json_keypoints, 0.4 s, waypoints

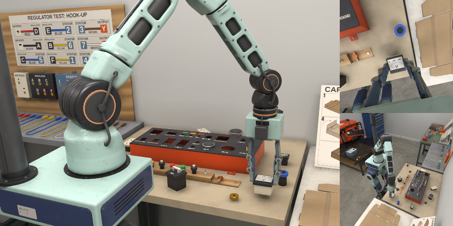R 390 -304 73, 0 0 -100, 0 -100 0, 53. Base. Camera -578 -494 560, 86 43 -28, 43 -90 -6
{"arm": {"points": [390.1, -303.5, 192.9, 389.9, -267.3, 72.9, 390.2, -339.9, 72.9]}, "base": [0.0, 0.0, 0.000]}

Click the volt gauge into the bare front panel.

{"arm": {"points": [430.5, -229.4, 248.9, 431.0, -199.2, 128.9, 430.3, -260.1, 129.0]}, "base": [0.0, 0.1, 0.000]}
